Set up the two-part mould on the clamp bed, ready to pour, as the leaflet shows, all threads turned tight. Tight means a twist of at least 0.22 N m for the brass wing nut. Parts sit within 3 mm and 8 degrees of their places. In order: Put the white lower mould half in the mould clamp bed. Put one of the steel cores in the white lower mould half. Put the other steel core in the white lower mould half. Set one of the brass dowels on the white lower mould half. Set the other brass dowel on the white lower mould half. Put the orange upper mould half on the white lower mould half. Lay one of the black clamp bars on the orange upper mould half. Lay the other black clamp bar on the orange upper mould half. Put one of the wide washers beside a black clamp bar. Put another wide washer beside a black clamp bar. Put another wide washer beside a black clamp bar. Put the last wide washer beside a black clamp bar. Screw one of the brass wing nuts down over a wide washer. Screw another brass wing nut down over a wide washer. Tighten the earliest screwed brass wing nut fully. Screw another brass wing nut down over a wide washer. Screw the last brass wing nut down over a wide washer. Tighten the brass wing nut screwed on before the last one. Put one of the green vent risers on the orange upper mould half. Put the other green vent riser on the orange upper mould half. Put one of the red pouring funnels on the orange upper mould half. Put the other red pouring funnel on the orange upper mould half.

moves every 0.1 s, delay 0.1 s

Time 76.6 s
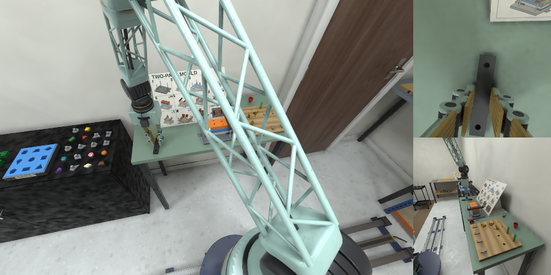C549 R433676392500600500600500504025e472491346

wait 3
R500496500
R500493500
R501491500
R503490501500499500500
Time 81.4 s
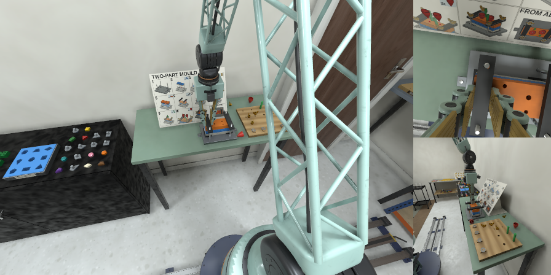C549 R502656411500600500598500520025e521472350

hold
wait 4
R500500500500500500511
hold
hold
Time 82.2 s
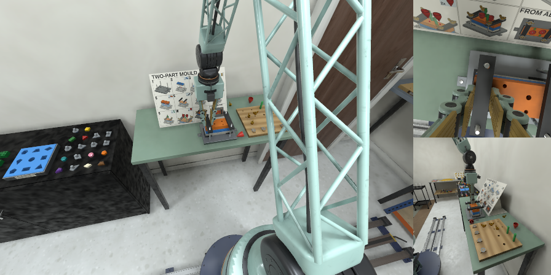C549 R502656411500600500598500520025e521472350

hold
hold
hold
R500496500
R500488500
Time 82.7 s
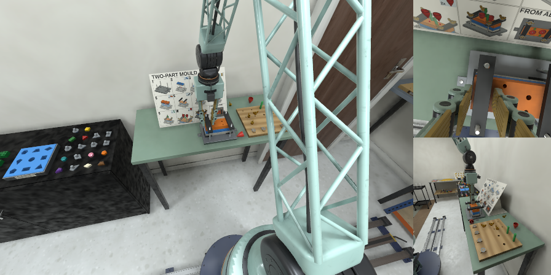C549 R502656411500600500598500520036e521472350

R506481500
R516478500
R530481501
R544487501
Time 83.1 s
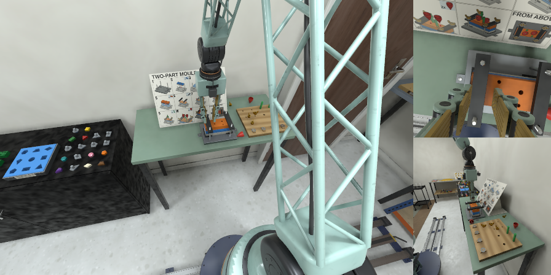C549 R505648411500600500598500520036e524468345

R553494502
R556497502500500499500
R556499502
R555500501
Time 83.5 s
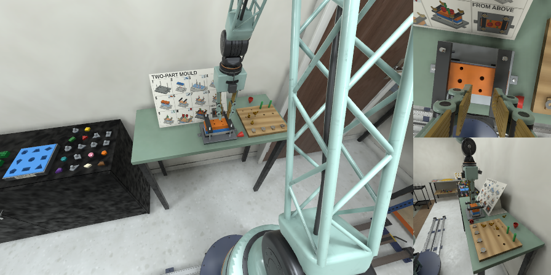C549 R526645412498600500598502520036e537464343

R556504501
R555508501
R552514502
R547522502
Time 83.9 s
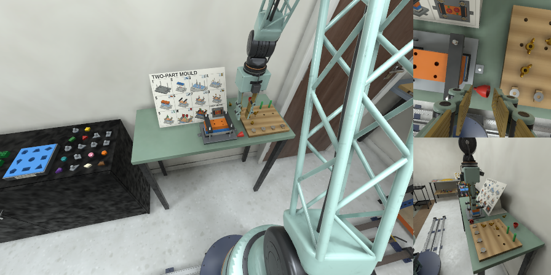C549 R550646412498600500598502520036e551465344

R537528501
R524530500
R512526500
R504519501
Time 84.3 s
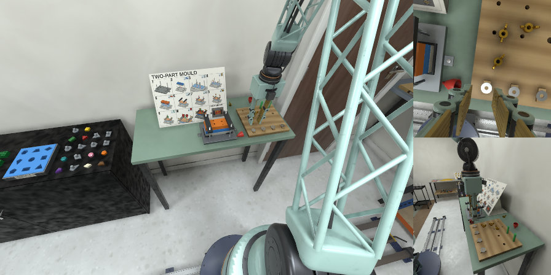C549 R567657413498600500598502520036e561471352

R501510500
hold
hold
hold
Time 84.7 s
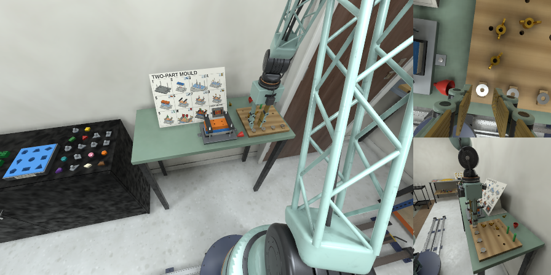C549 R568662413500600500598500520036e562474356

R500507500
R500514500
R500520501
R500520500
